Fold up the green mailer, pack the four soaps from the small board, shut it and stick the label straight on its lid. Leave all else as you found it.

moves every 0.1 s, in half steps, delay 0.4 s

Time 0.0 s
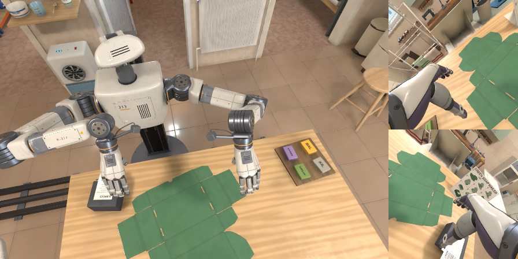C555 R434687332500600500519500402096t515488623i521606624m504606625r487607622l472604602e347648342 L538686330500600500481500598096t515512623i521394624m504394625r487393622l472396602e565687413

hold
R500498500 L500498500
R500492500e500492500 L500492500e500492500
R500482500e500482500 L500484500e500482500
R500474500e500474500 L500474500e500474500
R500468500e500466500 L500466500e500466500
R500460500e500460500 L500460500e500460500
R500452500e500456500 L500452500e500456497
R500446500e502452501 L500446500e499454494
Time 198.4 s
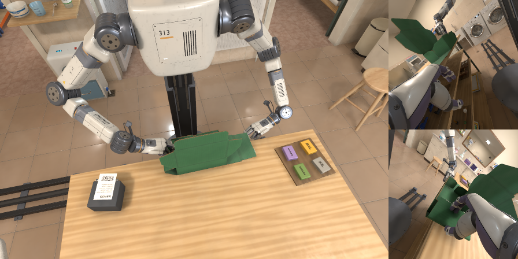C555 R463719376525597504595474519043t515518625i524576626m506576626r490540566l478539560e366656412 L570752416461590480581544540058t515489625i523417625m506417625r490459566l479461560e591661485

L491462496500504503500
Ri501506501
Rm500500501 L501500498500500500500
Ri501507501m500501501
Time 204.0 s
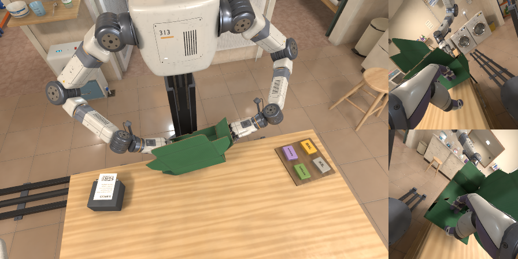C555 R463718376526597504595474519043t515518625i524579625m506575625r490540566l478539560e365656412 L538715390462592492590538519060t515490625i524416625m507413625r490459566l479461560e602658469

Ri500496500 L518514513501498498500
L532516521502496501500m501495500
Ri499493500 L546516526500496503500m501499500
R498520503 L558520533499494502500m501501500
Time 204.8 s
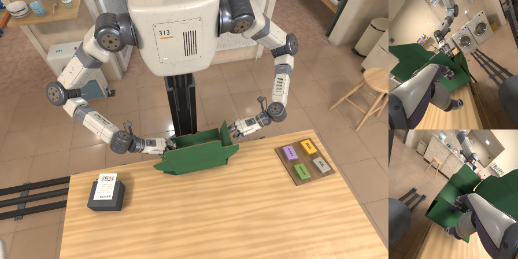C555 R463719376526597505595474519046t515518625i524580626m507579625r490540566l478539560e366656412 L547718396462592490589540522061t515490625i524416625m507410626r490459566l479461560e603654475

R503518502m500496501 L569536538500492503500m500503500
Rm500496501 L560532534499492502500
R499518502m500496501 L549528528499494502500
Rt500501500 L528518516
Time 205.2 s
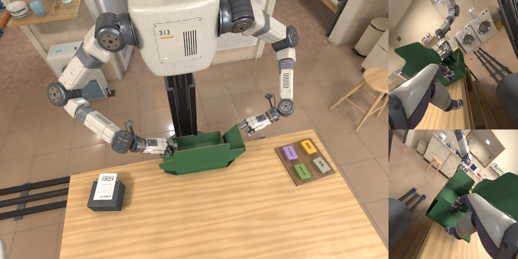C555 R465719376525597504595474519043t515518625i524575626m506579625r490540566l478539560e367657412 L561725405460591487586542527059t515490625i524416625m507414625r490459566l479461560e603650482

Ri499497499m500496501
R497520500i499498499
Rt500502500i499499500
Rt500503499i500503500
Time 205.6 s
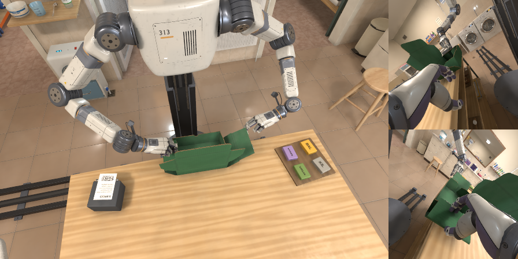C555 R465719376525597504595475519042t515517625i524572625m506576625r490540566l478539560e367657412 L570730411459590485585544530058t515490625i524416625m507416625r490459566l479461560e601650485

Ri501504501
Ri501505501m500496501 L497496498
Rt499503500i501504501 L483482493
Rt499503500i501505501 L471468486502504501500
Rm500495501 L468462479502508501500
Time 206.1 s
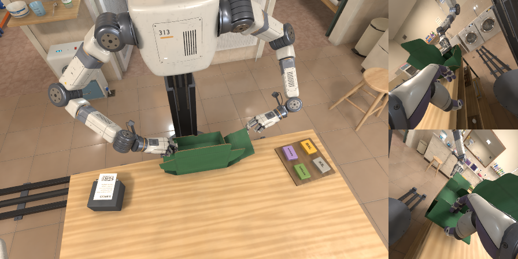C555 R466719376525597504595475519042t515517624i523571625m506576625r490540566l478539560e367658412 L570730411459590485585544530058t515490625i524416625m507416625r490459566l479461560e601650485

Ri501506501 L471464472500508500500m499500500e519490481
Rt500503500 L474466468500508500500
L474466468500508500500
Ri501506500m500494501 L471472469500508500500
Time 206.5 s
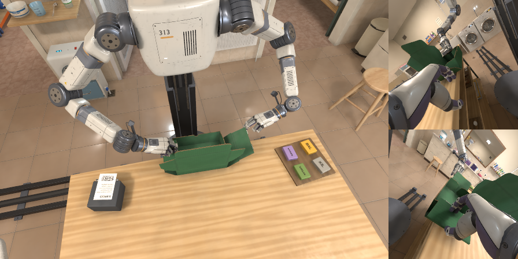C555 R466719376525597504595475519041t515518624i523573625m506577625r490540566l478539560e367658411 L566726409458590486585544529058t515490625i524416625m507417625r490459566l479461560e603648485

L469476468500508500500
Rm500494501 L466478468500508500500
Ri499498500 L462478467501508498500
Rt500502500i499496500 L448482459501510498500
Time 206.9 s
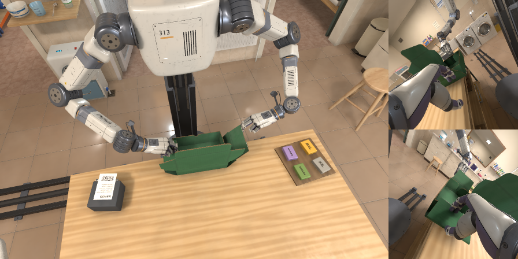C555 R466719376525597504595475519041t515520624i524574625m507576625r490540566l478539560e367658411 L561718403458590488587544524058t515490625i524416625m506417625r490459566l479461560e606647480

L435486453501512496500m501499500
L437492454501510496500
Ri500498500 L449498465501506496500
L464504478
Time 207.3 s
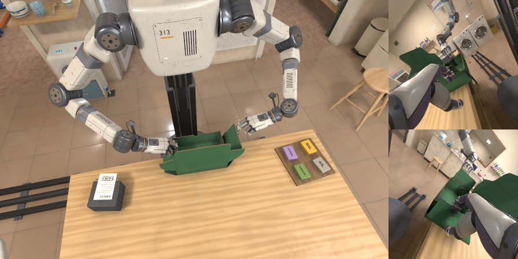C555 R466719376525597504595475519043t515519624i524578625m507575625r490540566l478539560e367658411 L554714397458590491589543519058t515490625i524416625m506417625r490459566l479461560e606651474

Ri500497500 L475506487500500497500
L488506493m499499500
hold
Rm499496501
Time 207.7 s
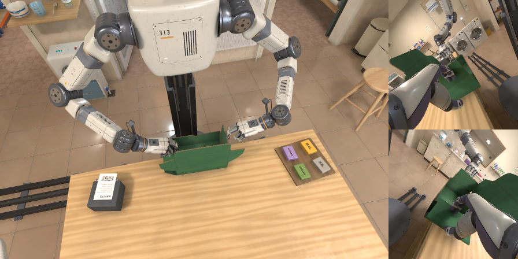C555 R466719376525597504595475519042t515518625i524577626m507575625r490540566l478539560e367658411 L542713389460592494591540513058t515490625i524416625m507417625r490459566l479461560e604657466

Ri500497500
hold
Rm500497501
Ri500496499
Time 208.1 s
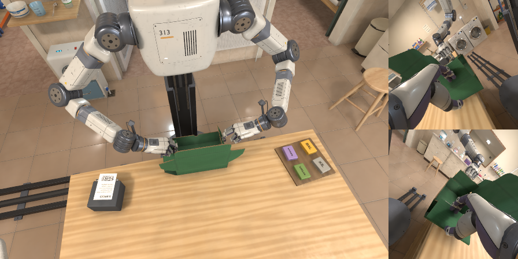C555 R466719376525597504595475519042t515518625i524576626m506575625r490540566l478539560e367658411 L540713388461592494591539513058t515490625i524416625m506417625r490459566l479461560e603658465

L497502498
hold
R494520501i500501500
Ri500502501
Ri500503501
Rt500502499 Lm500498500
Ri500502500 L492502497501500498500
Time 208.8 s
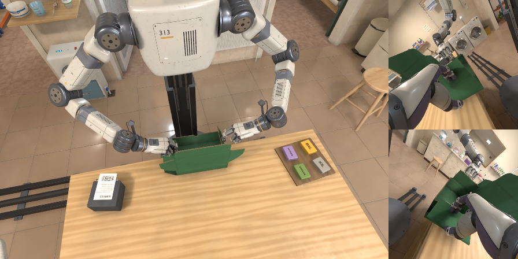C555 R466719376525597504595475519041t515519625i524573625m506575625r490540566l478539560e367658411 L540714388461592494591539513058t515490625i524416625m506417625r490459566l479461560e603658465

L482502494501500496500
Rt500502500i500503500 L476504495501502491500
L479506495502502487500
L488508496503500482500
L500510497503500480500e512490487
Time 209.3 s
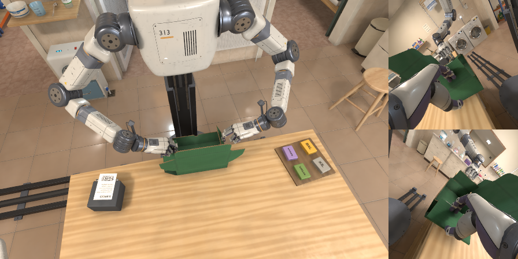C555 R466719376525597504595475519041t515519624i524574625m506575625r490540566l478539560e367658411 L538714388462592494591538513058t515490625i524417625m506416625r490459566l479461560e603659465

L506512499503500480500i500498500
L506514499504500478500i500499500m500501500
L506518499503500480500
L504518498503500482500
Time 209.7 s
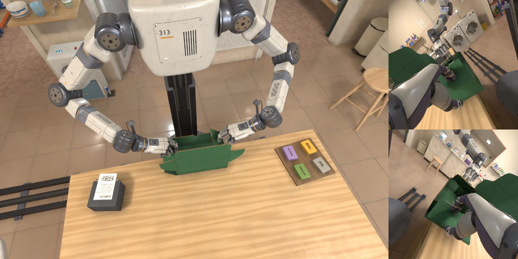C555 R466719376525597504595475519042t515519624i524576625m506575625r490540566l478539560e367658411 L536715387472596496595528513059t515490625i524417625m506415625r490459566l479461560e604658462

L503516500502500487500
L503512500i499504501
Ri500500501
Rt501501501 Li499505501
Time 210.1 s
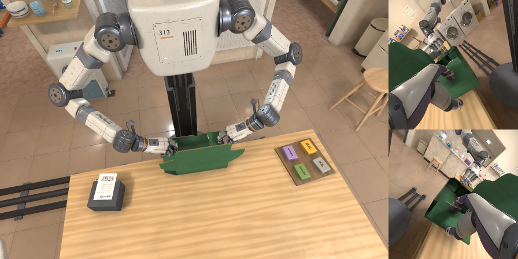C555 R466719376525597504595475519042t515519624i524576625m506575625r490540566l478539560e367658411 L537717387484599497598516514060t515490625i524413625m506416625r490459566l479461560e605658459

Li500506500
Rt501501500
Ri500499500m499497500 Li500507499
L506508499501500496500
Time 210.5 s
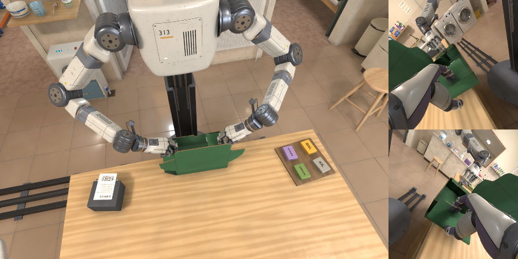C555 R466719376525597504595475519042t515519624i524576626m506575626r490540566l478539560e367658411 L537717388486599498598514514060t515490625i524413626m506416625r490459566l479461560e605658459

Li500507500
Rt501500500i500499499m500497500
hold
Lm500500501
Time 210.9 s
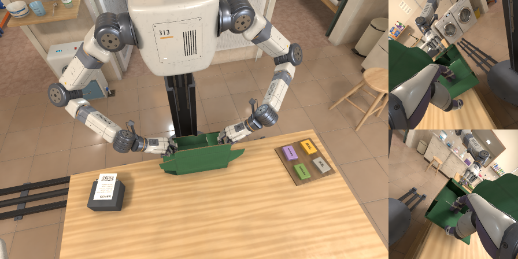C555 R466719376525597504595475519041t515519624i523576626m506575625r490540566l478539560e367658411 L537717388486599498598514514058t515490625i524417625m506417625r490459566l479461560e605658459

Li499503500
hold
L507512500502500494500
Ri500499501m500497501 L512514501503500490500i500502500m501499501
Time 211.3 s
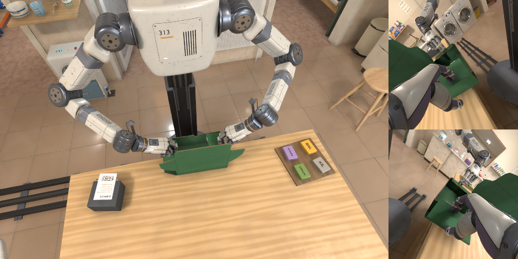C555 R466719376525597504595475519042t515518624i524576625m506575625r490540566l478539560e367658411 L537717388486599498598514514057t515490625i524418625m506417625r490459566l479461560e605658459

L517516500502500487500i500501500
L519516501502500487500
Ri501498500 L522516501504500488500i500501500m500502501
Rt501500500 L523518502504500488500m500504501
Rm500497501 L528520503i500502500
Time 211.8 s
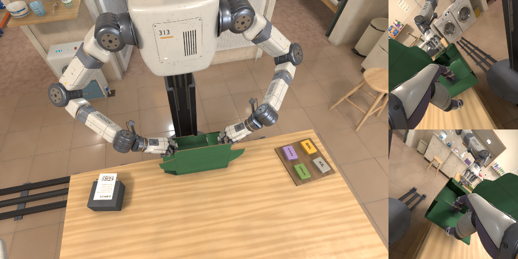C555 R466719376525597504595475519042t515519624i524575625m506575625r490540566l478539560e367658411 L538717388489599498598511514058t515490625i523418625m506415625r490459566l479461560e605657459

Ri500498500 L529522504m500510500
Rt501500500 L529522504i500503500m499513500
L528522503m499516500
L522522504i500501500m499517500
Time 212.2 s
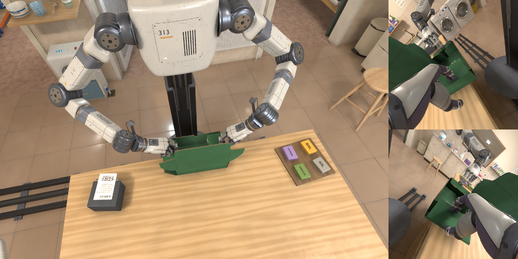C555 R466719376525597504595474519042t515519624i524576625m506575625r490540566l478539560e367658411 L541717388493600498599507514062t515490625i524416625m507408625r490459566l479461560e606656459

Li500497501m499511501
Li500493501m500504501
Rm500499501 Li501490501m500496501
Li501488501m500492500
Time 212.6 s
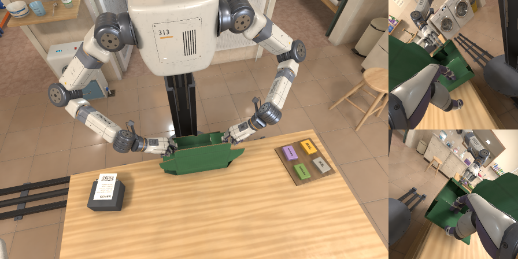C555 R466719376525597504595475519042t515518624i524575625m506575625r490540566l478539560e367658411 L545718389494600498599506514054t515490625i523422625m506419625r490459566l479461560e608654460

Li501487501m500491500
Rm500499501 Li501487500m501492500
Rt501502500 L498512499i501487500m501493500
Rm500500501 Li501487500
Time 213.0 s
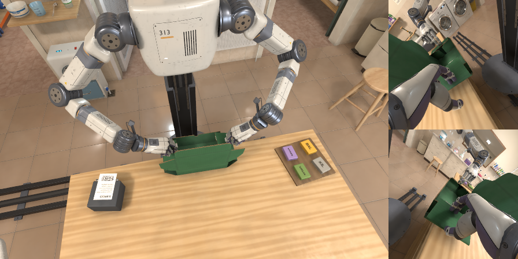C555 R466719376525597504595475519042t515518624i524575625m506574625r490540566l478539560e367658411 L546719389496600499599505514051t515489625i523424625m506424625r490459566l479461560e608654459

hold
Li500489500
Rt500501500
hold
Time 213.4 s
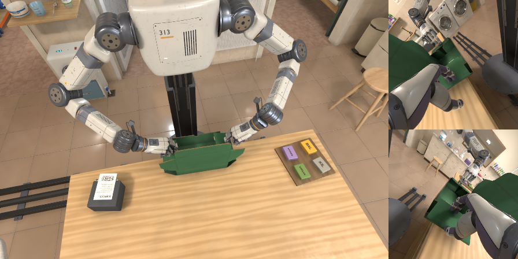C555 R466719376525597504595475519042t515518624i524575625m506574625r490540566l478539560e367658411 L546718389495600499599505514057t515489625i524418625m506416625r490459566l479461560e608654459

Lm500501501
hold
L503510502501500506500i500492500m500502501
Rm500500502 L506504502498500516500m500503501
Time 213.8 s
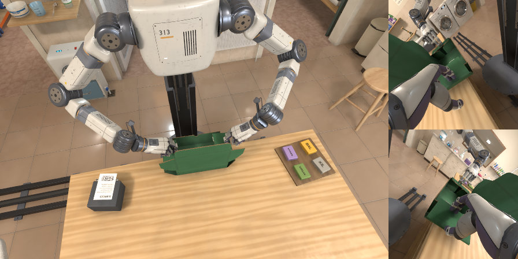C555 R466719376525597504595475519042t515518624i524575625m506575625r490540566l478539560e367658411 L546718388495600499599505514060t515490625i524416625m507413625r490459566l479461560e608654459

L503500500498500526500
L494496498496500529500i500499500m500502500
Rt500501500 L490502497495500531500i500502500
L488510496496500529500i500503500
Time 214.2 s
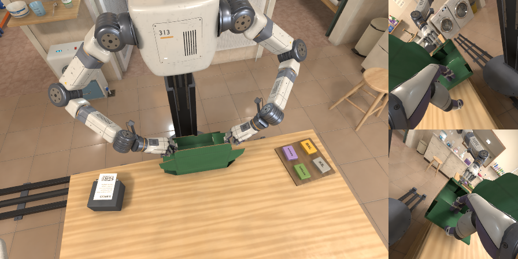C555 R466719376525597504595475519042t515519624i524575625m506575625r490540566l478539560e367658411 L546718389489599498598511514062t515490625i524410625m506415626r490459566l479461560e608653461

L491516496499500522500i500504500
L495518496499500512500i500504500
Rm500501501 L498518499i500504500
L497516498i500503500m500499500
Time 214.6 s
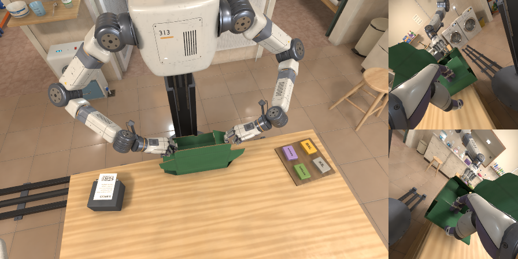C555 R466719376525597504595475519042t515519624i524575625m506575625r490540566l478539560e367658411 L543718388468595495594533513061t515490625i524411625m506417626r490459566l479461560e605656464

L492514497
Ri499498500 L490512497
L487510498m499501501
L484510495m499502501
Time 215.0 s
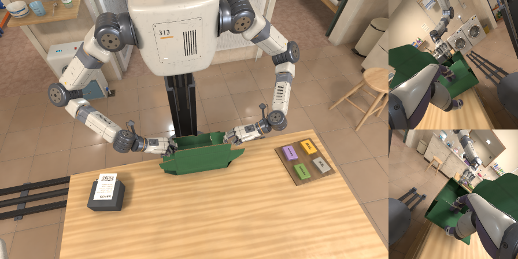C555 R466719376525597504595475519042t515519624i524575625m506575625r490540566l478539560e367658411 L542720388462592494591538513059t515490625i524415625m506416625r490459566l479461560e603659464

Rm501500502 L484512495502500494500i500502500
L485512497m500503502
Ri500498500 L487512498503500492500
L488512496m500504502
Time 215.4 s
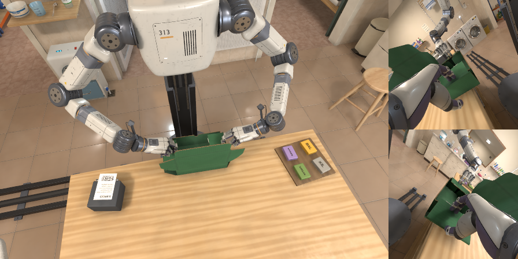C555 R466719377525597504595475519042t515519624i523576625m506575625r490540566l478539560e367658411 L539721388462592494591539512060t515490625i524415625m506415624r490459566l479461560e602660463

Rm501501502 L491514499
hold
Li500499500m499500502
L498516499m499499502
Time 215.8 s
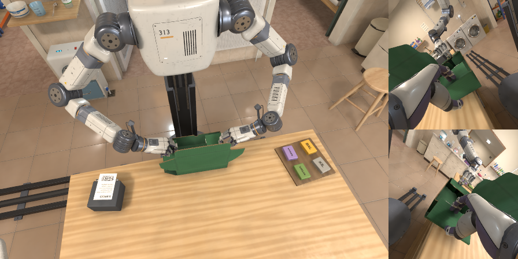C555 R466719376525597504595475519041t515519624i524575625m506575625r490540566l478539560e367658411 L537720387463593494592537512058t515490625i524417625m507417625r490459566l479461560e601661462

Rt499500499
Lm499498503
Ri499498500 Lm499497503
R496520502502502504500t500491500i499507500m501510501
R498522503503506502500t500490500i499508500m501512501 Lm499496503
R500522503503510500500t500490500i499509500m501513501
R503522502501506498500t500497500i499506500 Lm499495504
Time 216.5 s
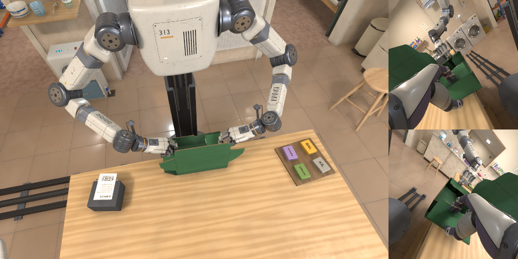C555 R466719376525597504595475519042t515518624i524575625m506575625r490540566l478539560e367658411 L536720387463593494592538512057t515490625i524416625m506419624r490459566l479461560e601661462

R507520500502502497500t500501501i500505500m500508502 Lm499494504
R509522501504500495500 Lm499494503
R512522501502500494500 Lm499494503
R512522501501500496500i500498500 Lm499494502
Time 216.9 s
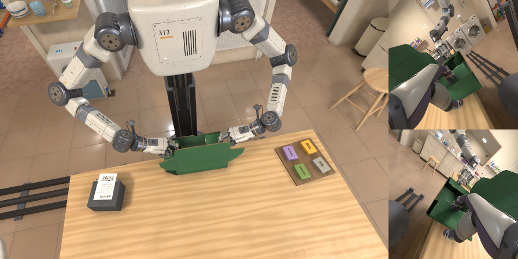C555 R465720377528596503595472514060t515508624i523584625m507584625r490540566l478539560e367658414 L536720387463593494592537512057t515490625i524416625m506419625r490459566l479461560e601661462

R514522501502500497500i500497500
R516520502504498498500
R513518502m499504503 Lm500499501
Rm499500502 Lm501500501
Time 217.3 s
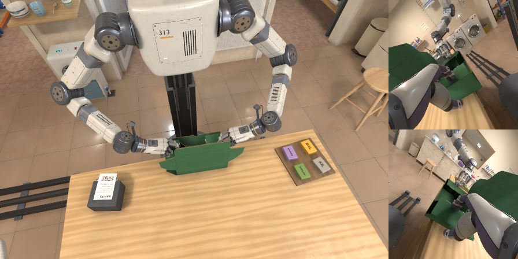C555 R467721377535594504593465514060t515510625i523586625m507583624r490540566l478539560e368659416 L536720387463593494592537512059t515490625i524416625m505415626r490459566l479461560e601661462

R503516502499500504500i501498501m500497501
Rm500496501 Lm501501501
Rm500495501 Li500501500m500502501
R502516501501500506500m499494500 Lm500503501
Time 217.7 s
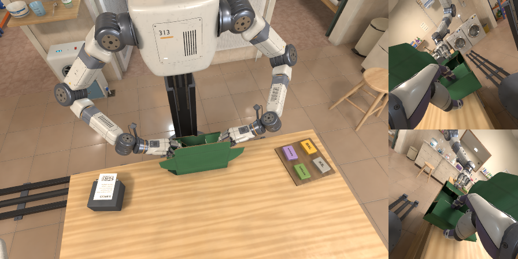C555 R470721377538592506591462514062t515510625i523584625m506591627r490540566l478539560e370661416 L536721387463593494592537513060t515490625i524416625m506413626r490459566l479461560e601661462

Rm499493499
Rm499492499 Lm500504501
Rm499491499 L502506501
Rm500491499 L503498500502498497500m500505501
Rm500490498 L506492499501498498500m500505500
